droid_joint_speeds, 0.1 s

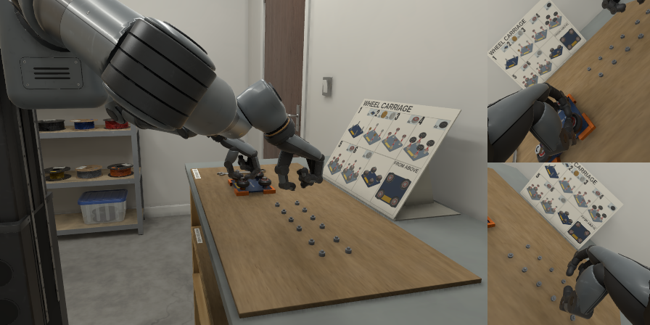R joints 38 60 -69 124 20 -63 73, 509 -109 998, 0 0 -100, 98 19 0, 8, tips 17 29 108, 25 64 109, 6 43 75, -13 40 66. L joints -2 48 -44 128 1 -66 55, 437 161 950, 0 1 -100, -99 11 0, 1, tips 17 -33 107, 25 -56 109, 6 -44 66, -13 -42 59. Torso joints 809. Base. Camera 243 -835 1243, 19 95 -23, 98 -19 0

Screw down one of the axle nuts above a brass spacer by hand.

[0.00, -0.01, 0.00, 0.00, 0.00, -0.01, 0.00, 0.91, 0.000, 0.000, 0.000, 0.000, 0.000, 0.000, 0.000, 0.000, 0.000, 0.000, 0.000, 0.000, 0.68, 0.93, -0.28, -0.05, 1.87, 1.18, -1.91, 1.00, 0.000, 0.000, 0.000, -0.010, 0.011, 0.000, 0.000, 0.000, 0.000, 0.000, 0.000, 0.000, 0.000, 0.000, 0.000, 0.00]
